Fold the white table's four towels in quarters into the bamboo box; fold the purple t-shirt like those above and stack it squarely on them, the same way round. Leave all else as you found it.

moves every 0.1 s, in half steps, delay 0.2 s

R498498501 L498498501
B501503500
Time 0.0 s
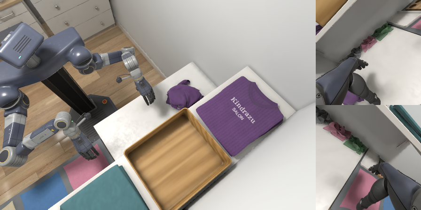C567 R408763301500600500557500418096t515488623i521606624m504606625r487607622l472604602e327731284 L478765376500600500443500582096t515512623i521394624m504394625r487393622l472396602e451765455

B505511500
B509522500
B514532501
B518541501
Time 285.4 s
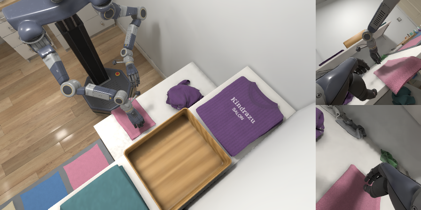C567 R469801347507599492566489425007t515536624i521558625m504558625r487559622l472560610e372751385 L457797414520568429482573566061t515491624i521415625m504415625r487414622l472413610e468756536

R456464510492498492500t500497500i500503500m500503500r500503500l500503499 L501484502t500503500i500498500m500497500r500497500l500496499
R468474506495498495500t500490500i500510500m500510500r500510500l500510500 L500488502t500509500i500491500m500491500r500491500l500492497
R480486505t500484500i500515500m500515500r500512500l501513500 L500492502
R489494502t500477500i500523500m500519500r500519500l499522499 Ll500496498
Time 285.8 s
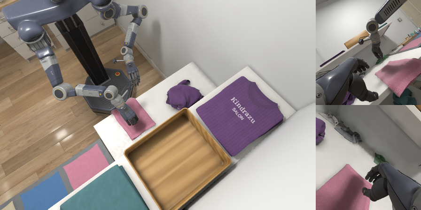C567 R460792349514598485566480428024t515527624i521566625m504567625r487567622l472569609e358757382 L458794414520568429482573566077t515499624i521407626m503406625r487406622l472405607e470753536

Rt500474500i500525500m500522501r500524500l500523496 Lt500502500
Rt500481500i500518500m500519500r500520500l500517495
Rr500513499
hold
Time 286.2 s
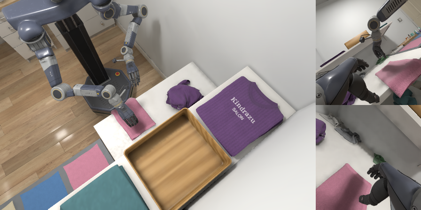C567 R458791349514598485567480428077t515501625i521594626m504591626r487591622l472595607e355758382 L458793414520568429482573566090t515506624i521401626m503401625r487400622l473402606e470752537

hold
hold
R498498500498500500500e505514514
Re509522523
R497498505e503522521
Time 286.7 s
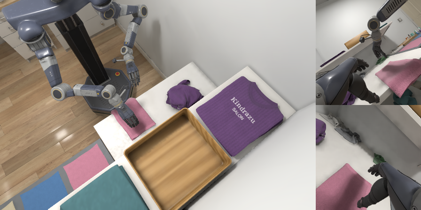C567 R458791349514598485567479428090t515494624i521599626m504599626r487600621l472600605e356759383 L458793414520568429482573566090t515506624i521401626m503401625r487400622l473403606e470752537

R490496506497500497500e495522519
R483494512494500492500
R473492518489498487500
R466490522483498484500
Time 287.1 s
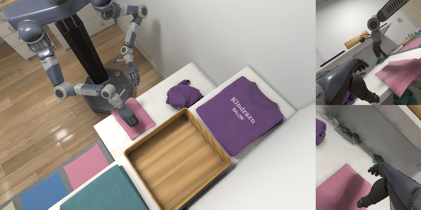C567 R458790350515598483566478429090t515494625i521599626m504599626r487600621l472600605e356763387 L458793414520568429482573566090t515506624i521401626m503401625r487400622l473403606e470753537

R460488527482498481500
R457488531480498481500
R457488531480498481500
R457488531481498479500
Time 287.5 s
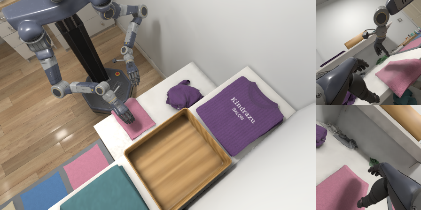C567 R452788354526593473564462433090t515494625i521599626m504599626r487600621l472600605e345772395 L458793414520568429482573566090t515506624i521401626m503401625r487400622l473403606e470752537

R457488531481498479500
R457488531480498481500
R457490531480496481500
R461488532481496479500
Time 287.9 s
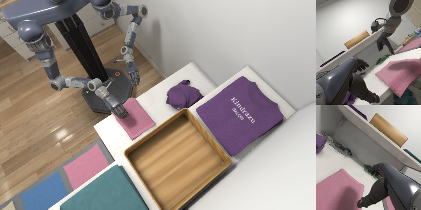C567 R443785360541582460557443441090t515494625i521599626m504599626r487600621l472600605e333782414 L458793414520568429482573566090t515506624i521401626m503401625r487400622l473403606e470752537

R463484532481496479500
R459486531479498478500
R456490528478500480500
R455492526480500481500
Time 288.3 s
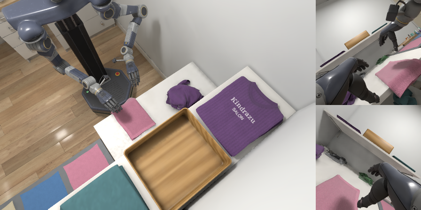C567 R434781367556566450546425454090t515494625i521599626m504599626r487600621l472600605e333783455 L458793414520568429482573566090t515506624i521401626m503401625r487400622l473403606e470753537

R455490526481498479500
R456490526481498479500
R460490527480498481500
R460490527480498481500
